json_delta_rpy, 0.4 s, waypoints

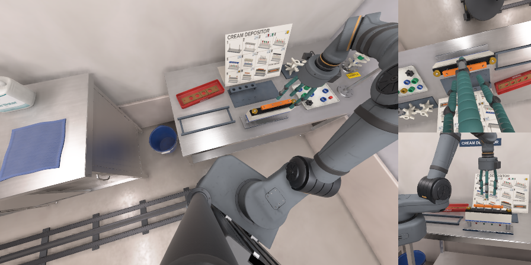R 539 79 235, 1 0 -100, -99 15 -1, 67. Base. Camera -15 201 766, 29 21 -93, 59 -81 0

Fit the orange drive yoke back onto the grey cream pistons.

{"arm": {"position": {"x": -17.9, "y": -22.2, "z": 24.8}, "rotation": {"roll": -0.2, "pitch": 0.4, "yaw": 0.1}, "grip": 0.55}, "base": {"forward": -0.1, "left": 0.0, "turn_left": 0.0}}
